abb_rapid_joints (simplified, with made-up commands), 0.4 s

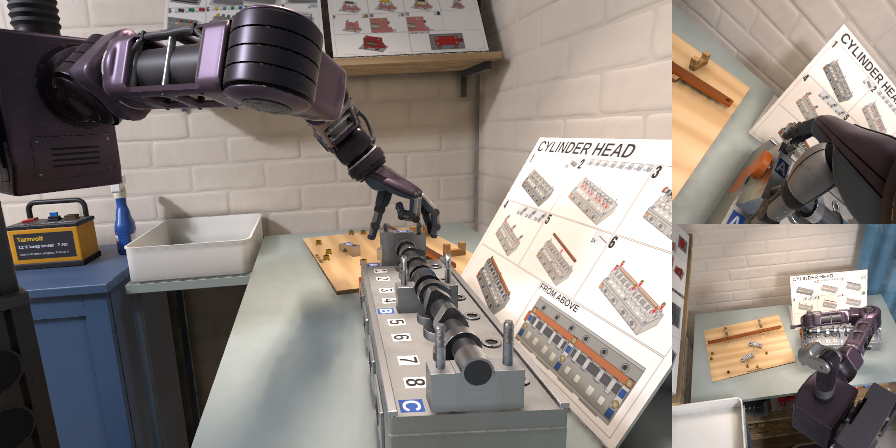R joints 44 88 -60 121 41 -76 93, 403 -426 124, 0 -2 -100, 64 -77 1, 81, tips 13 -11 103, 20 89 104, 5 90 105, -8 34 54, -18 34 48. Torso joints 691. Base. Camera -203 -811 294, 74 64 -21, 65 -76 -5
MoveAbsJ [43.7,88.1,-60.2,120.8,41.1,-76.2,92.9], v10, fine, tool0;
g_MoveTo 80.6;
Set_thumb [12.6,-10.9,103.1];
Set_index [20.4,89.4,103.9];
Set_middle [4.9,89.8,105.4];
Set_ring [-8.0,34.3,53.6];
Set_little [-18.3,33.7,48.3];
Set_torso [691.2];
Set_base [0.0,0.0,0.0];

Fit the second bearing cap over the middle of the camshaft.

MoveAbsJ [46.6,86.1,-57.1,120.7,44.2,-76.0,83.2], v100, fine, tool0;
Set_thumb [12.8,-11.1,103.5];
Set_index [20.4,89.0,105.0];
Set_middle [4.9,90.3,105.3];
Set_ring [-8.0,34.4,55.2];
Set_little [-17.9,33.3,49.5];
